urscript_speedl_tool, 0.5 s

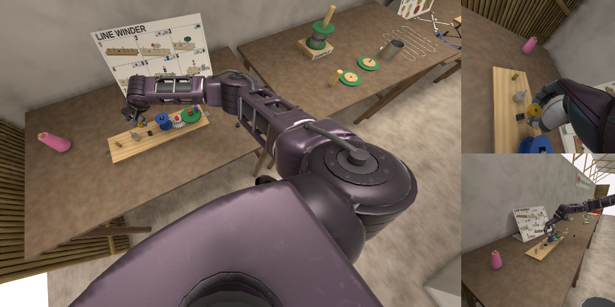R -336 505 349, 0 100 0, -95 0 31, 21, tips 13 23 104, 20 56 105, 5 57 105, -9 36 47, -18 35 43. Base. Head -30 66. Camera 629, 0 91 41, 100 0 0

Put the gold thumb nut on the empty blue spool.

speedl(in_tool([-0.107, -0.057, 0.002, 0.00, 0.00, 0.00]), a=5)
rq_move(236)
set_thumb([-0.002, -0.003, 0.001])
set_index([0.000, 0.000, 0.000])
set_middle([0.000, 0.000, 0.000])
set_ring([0.000, 0.000, 0.000])
set_little([0.000, 0.000, 0.000])
set_base([0.000, 0.000, 0.000])
set_head([0.00, 0.00])
